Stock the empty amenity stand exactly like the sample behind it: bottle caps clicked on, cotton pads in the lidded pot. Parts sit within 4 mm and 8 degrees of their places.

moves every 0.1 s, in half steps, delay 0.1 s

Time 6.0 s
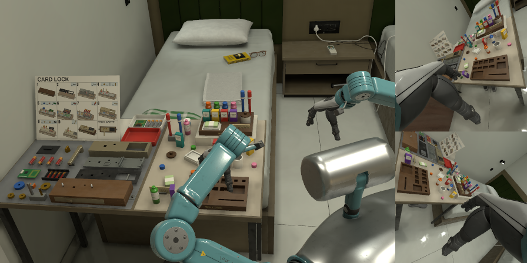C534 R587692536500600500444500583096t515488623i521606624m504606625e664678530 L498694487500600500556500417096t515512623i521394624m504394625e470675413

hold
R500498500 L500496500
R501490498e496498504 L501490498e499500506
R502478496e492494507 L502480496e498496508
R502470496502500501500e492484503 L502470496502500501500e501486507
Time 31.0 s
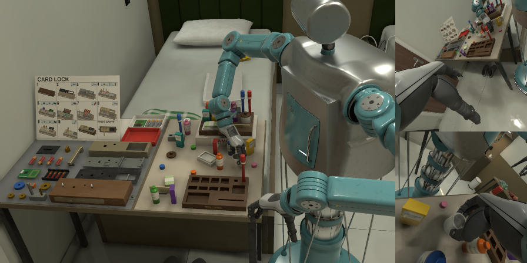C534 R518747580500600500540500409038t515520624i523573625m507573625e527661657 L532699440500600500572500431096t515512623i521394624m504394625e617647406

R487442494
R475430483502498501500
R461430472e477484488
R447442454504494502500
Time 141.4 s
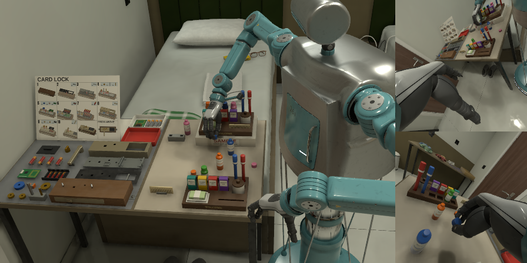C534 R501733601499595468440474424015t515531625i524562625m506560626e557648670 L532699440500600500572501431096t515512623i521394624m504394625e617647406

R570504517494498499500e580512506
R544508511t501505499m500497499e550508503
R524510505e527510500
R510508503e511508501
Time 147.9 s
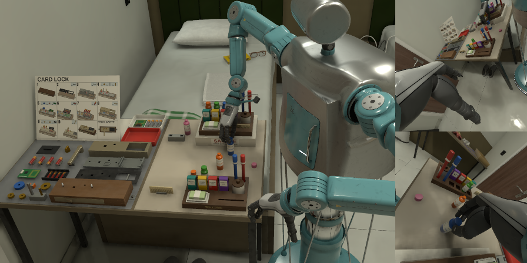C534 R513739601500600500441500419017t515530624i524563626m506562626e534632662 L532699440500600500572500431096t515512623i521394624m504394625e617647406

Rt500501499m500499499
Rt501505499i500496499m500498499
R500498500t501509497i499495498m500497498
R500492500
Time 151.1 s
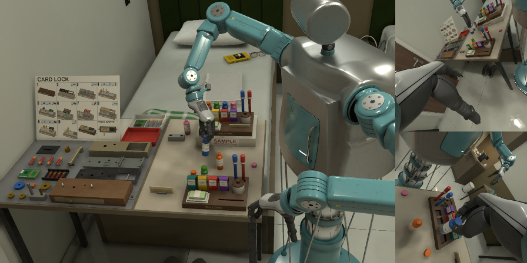C534 R491711563490599489557496418015t515531624i524561626m506560625e509627640 L532699440500600500572500431096t515512623i521394624m504394625e617647406

R530512448497480501500i500496498
R528526456t501507498
R520544472500498500500i499495499e476514468
R513558487e478526473
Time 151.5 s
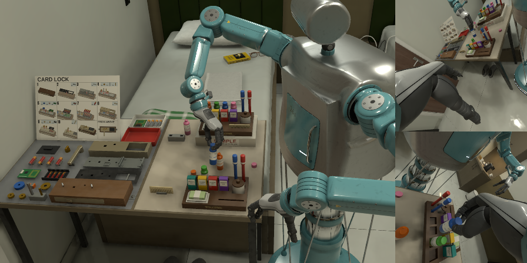C534 R496716555491599488562496422015t516531624i524562625m506560625e503628632 L532699440500600500572500431096t515512623i521394624m504394625e617647406

R504566496t500509498m500497499e480538481
R500566500i499494498e479526474
R500552500498500499500e481510466
R500530500e486494471
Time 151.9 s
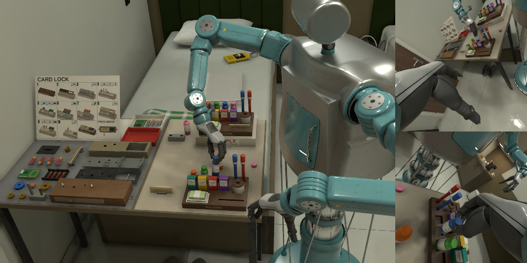C534 R497730555491599487562495422014t515531624i524561626m506560625e499633626 L532699440500600500572500431096t515512623i521394624m504394625e617647406

R499514502t501509497e495496487
Re496496494
hold
R501500498502500501500
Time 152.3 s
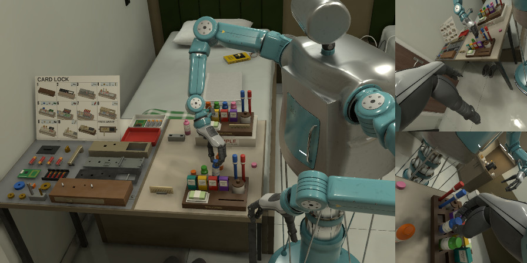C534 R497731555491599487562495422014t515532624i524561625m506560625e498632623 L532699440500600500572500431096t515512623i521394624m504394625e617647406

hold
hold
R499488502e505500513
R499476502
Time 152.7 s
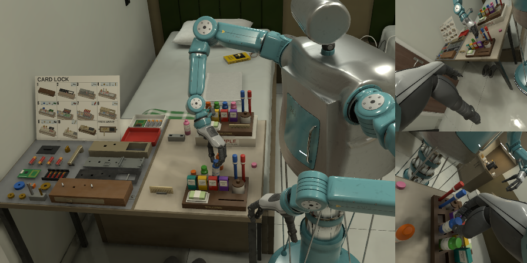C534 R497731555491599488563496422014t515532624i524561625m506560625e498632624 L532699440500600500572500431096t515512623i521394624m504394625e617647406

R500454500e514478521
R501434498e521472530
R501414498e528468538
R500400500e531460536
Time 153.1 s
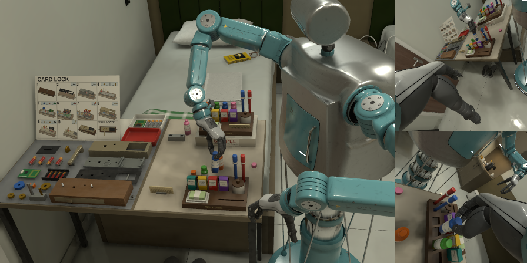C534 R497715555491599488562496422014t515532624i524561625m506560625e503626630 L532699440500600500572500431096t515512623i521394624m504394625e617647406

R501398503e532450525
R498396499e533452523
R501396498e531470527
R500398500e529476523
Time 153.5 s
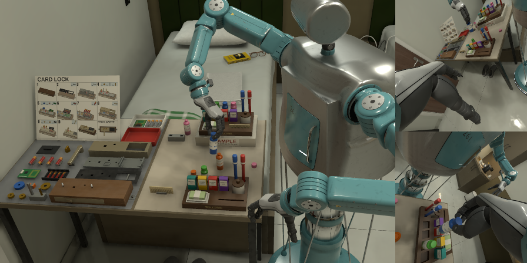C534 R497695555490599488562496422014t515532624i524561625m506560625e510618636 L532699440500600500572500431096t515512623i521394624m504394625e617647406

R499410502e525476517
R500424500e517490515
R501446498t502509498
R498468499
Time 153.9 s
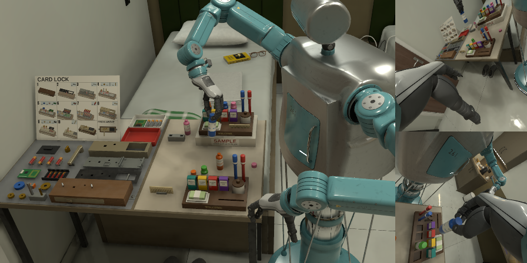C534 R497679555491599488563496422014t515532624i524561625m506560625e514614639 L532699440500600500572500431096t515512623i521394624m504394625e617647406

R498486499
R500496500
hold
R500500500
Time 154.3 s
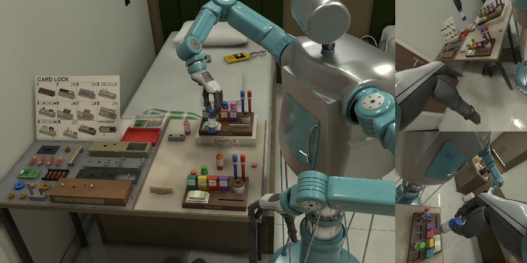C534 R497677555491599488562496422014t516532624i524562626m506560625e514614639 L532699440500600500572500431096t515512623i521394624m504394625e617647406

hold
L500502500
R500510500e496522504 L498512499e498516499
R498528499e489548508 L498528499e496532498
R498544499e488562507 L500544500499500497500e496542498
R498552499e488560505 L498552499e496544498
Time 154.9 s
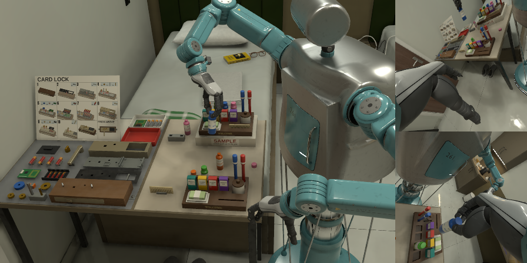C534 R497681555491599488563496422014t516532624i524562626m506560625e512622640 L532703440500600500572500431096t515512623i521394624m504394625e617653405

R500550500e491556505 L500550500e498542499
R500544500e493552505 L500544500e501536498
R500540500e493548505 L500538500e501532498
R502530501e496542504 L500530500e501526498
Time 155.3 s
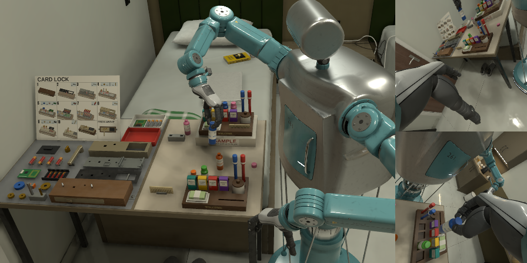C534 R496691555491599488562496422014t516532624i524562626m506560625e511633641 L532713440501600500572499431096t515512623i521394624m504394625e616661405

R502514501e500530504 L502516501e503516499
Le503508499
hold
hold
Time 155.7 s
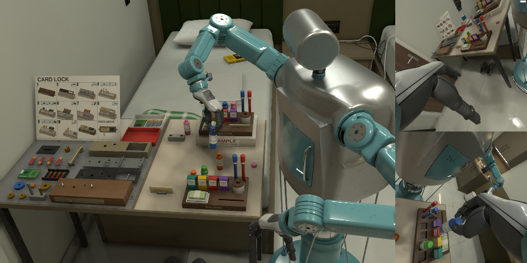C534 R497694555491599488563496422014t516532624i524562626m506560625e511638642 L532716440500600500572499431096t515512623i521394624m504394625e617663405

hold
R500510500 L498494499
R500520500 L495482497
R500538500 L490462497
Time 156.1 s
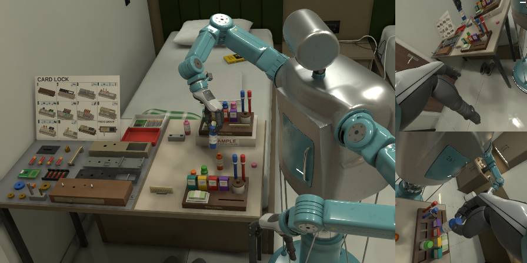C534 R497695555491599488562496422014t516532624i524562626m506560625e510638642 L532715440500600500572499431096t515512623i521394624m504394625e616663405

R500554500499500502500 L486448497501500503500
R502574501496502503500 L484440496
R502586501496502504500 L485444495
R500592500 L489458495
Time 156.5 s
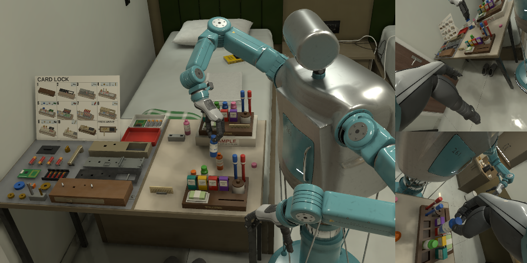C534 R497708555489599486562496422014t516532624i524562626m506560625e508643642 L529704439499600500572501431096t515512623i521394624m504394625e613665404

R501592498498502504500 L492474498
R503580499498502504500 L496486498
R502562501498500504500e485512486
R500542500e487502485 L500500500
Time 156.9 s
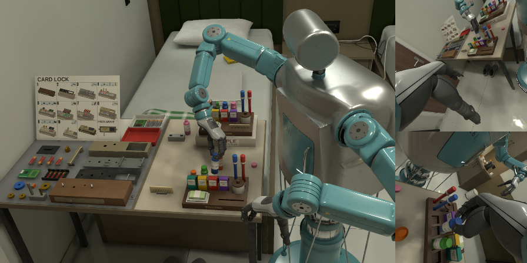C534 R497726555487598485561496421014t516532624i524562626m506560625e504648639 L528699438499600500572501431096t515512623i521394624m504394625e611666404

R500526500e493502492
R502514501e498502499
hold
hold
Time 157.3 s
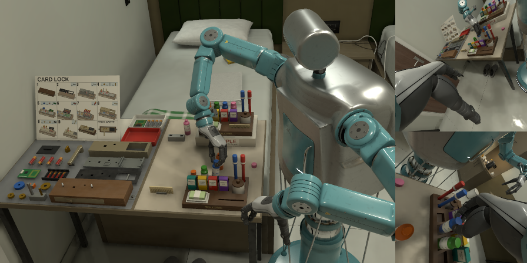C534 R497732555486598485561496421014t516532624i524562626m506560625e503649638 L527699438499600500572501431096t515512623i521394624m504394625e611667404

hold
hold
hold
R498504499499500502500
R496508498501498503500
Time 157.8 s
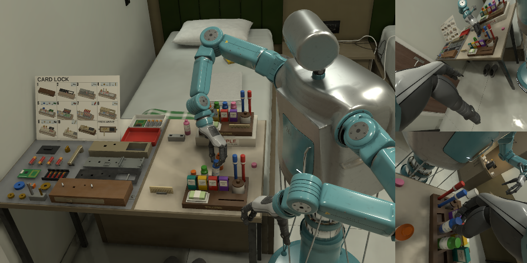C534 R497732555486598485561497421014t516532624i524562626m506560625e503649638 L528699438499600500572501431096t515512623i521394624m504394625e611666404

R498510499
R498508499
R502504501
R505502503
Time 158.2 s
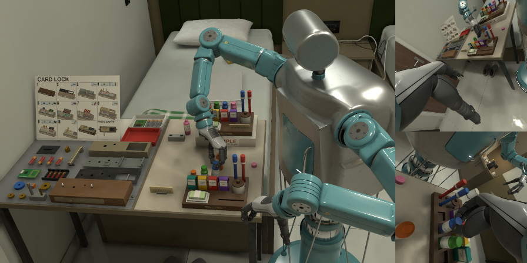C534 R496733554485598485562498422014t516532624i524562626m506560625e502649637 L528699438499600500572501431096t515512623i521394624m504394625e611666404

hold
R504502502
R500502500501500498500
R496504498504500496500
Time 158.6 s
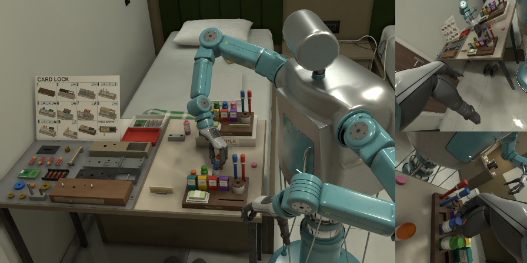C534 R497734555485598485562497422014t516532624i524562626m506560625e502649637 L528699438499600500572501431096t515512623i521394624m504394625e611666404

R489510495507500490500
R487514491510500485500
R484512488512500484500
R486510488512500486500
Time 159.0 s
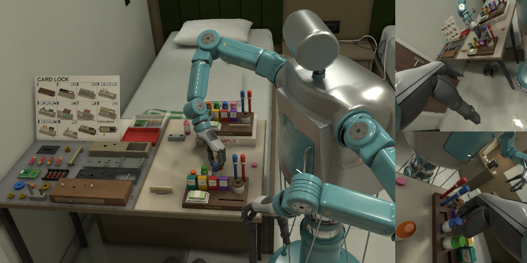C534 R495736554494599491562497422014t516532624i524562626m506560625e498650631 L528699438499600500572501431096t515512623i521394624m504394625e611666404

R490506493
hold
R500500500500500500500
hold
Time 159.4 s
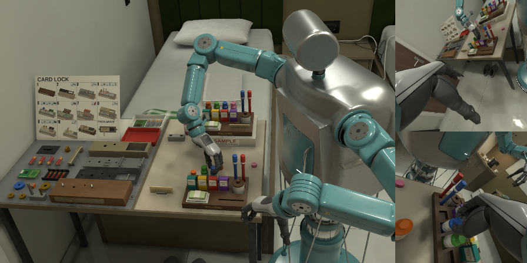C534 R494737553499600495562497421014t516532624i524562626m506560625e496651628 L528699438499600500572501431096t515512623i521394624m504394625e611666404

Rt500507498i499495499
Rt500502500i500498500m500499500
Rt500499500i500501500m500501500
Rt500499500i500501500m500501500
Rt500498500i500502500m500502500
Rt500498500i500503500m500503500
R500496500i500502500m500502500
